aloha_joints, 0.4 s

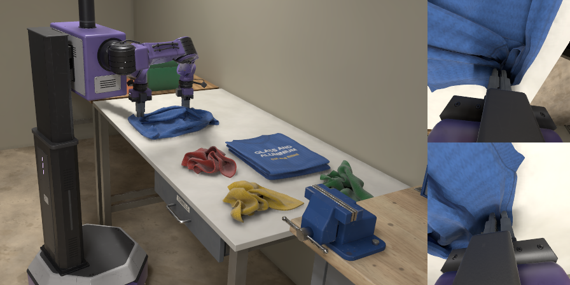R joints 94 -2 56 61 -48 -74 -84, 545 27 816, 0 -1 -100, 31 95 -1, 13. L joints 49 35 100 127 -84 -120 27, 312 57 826, 0 0 -100, -99 17 0, 6. Torso joints 754. Base. Camera -749 -1788 1546, 59 72 -37, 79 -62 5
[0.863, 0.614, 1.748, 2.209, -1.460, -2.093, 0.474, 0.06, 1.632, -0.043, 0.971, 1.069, -0.842, -1.285, -1.471, 0.14, 0.754, 0.000, 0.000, 0.000]

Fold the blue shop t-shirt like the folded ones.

[0.861, 0.614, 1.747, 2.207, -1.463, -2.092, 0.471, 0.08, 1.631, -0.027, 0.968, 1.086, -0.847, -1.272, -1.476, 0.08, 0.754, 0.000, 0.000, 0.000]
